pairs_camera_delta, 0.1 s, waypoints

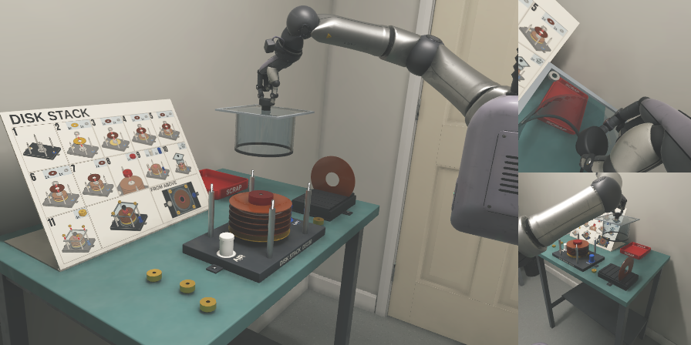R 20 -179 1029, -5 96 26, -56 -25 79, 17, tips 13 19 104, 13 59 105, 5 38 53, -9 36 46. Base. Camera 388, 5 -96 -27

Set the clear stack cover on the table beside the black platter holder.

position x=-2 y=+15 z=+43 rotation rx=+0.1 ry=+0.1 rz=-0.1 grip=-15 thumb thumb_x=+2 thumb_y=+25 thumb_z=-8 index index_x=+3 index_y=-24 index_z=-8 middle middle_x=+0 middle_y=+0 middle_z=+0 ring ring_x=+0 ring_y=+0 ring_z=+0 | base forward=+0 left=+0 turn_left=+0.0
